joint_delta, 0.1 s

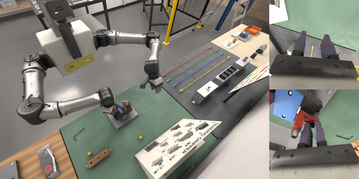R joints 93 16 -97 94 -88 84 35, 507 2 130, 0 0 -100, 69 -73 0, 13. L joints 89 54 -82 102 -105 86 -47, 580 311 196, 32 4 -95, -94 8 -32, 38. Torso joints 343. Base. Camera 893 -89 868, -47 34 -81, 59 81 0

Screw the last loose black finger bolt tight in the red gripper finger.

R495504507494496506181500 L500500500499500500499500 B500500500
